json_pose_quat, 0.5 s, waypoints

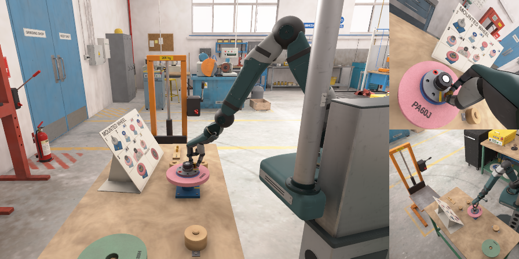R 346 373 119, -3 4 -100, 69 73 0, 3, tips 17 34 124, 16 58 126, 7 45 63. Base. Camera -561 610 572, 92 -24 -31, -25 -97 0
{"arm": {"position": [0.346, 0.373, 0.119], "rotation": [0.023, -0.371, -0.928, -0.011], "gripper": 0.003, "thumb": [0.017, 0.034, 0.124], "index": [0.016, 0.058, 0.126], "middle": [0.007, 0.045, 0.063]}, "base": [0.000, 0.000, 0.000]}

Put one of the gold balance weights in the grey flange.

{"arm": {"position": [0.348, 0.373, 0.136], "rotation": [0.024, -0.370, -0.929, -0.011], "gripper": 0.009, "thumb": [0.016, 0.029, 0.124], "index": [0.017, 0.064, 0.126], "middle": [0.007, 0.044, 0.067]}}
